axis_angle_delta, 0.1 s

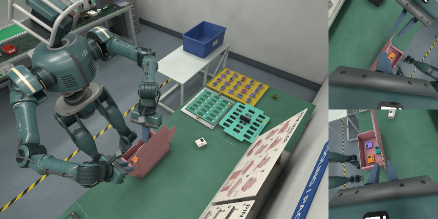R 585 -154 997, 2 64 -77, 100 -4 0, 22. L 594 -46 1081, 11 -35 -93, -95 -32 1, 0. Base. Camera 974 -324 1755, -46 49 -74, 77 64 -6

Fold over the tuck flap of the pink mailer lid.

right position: 0.1 2.2 -2.7; rotation: -0.70 -0.62 -0.35 0.2
left position: 1.6 -0.5 -2.1; rotation: -0.05 -0.85 0.52 0.4
base: 0.0 0.0 0.0
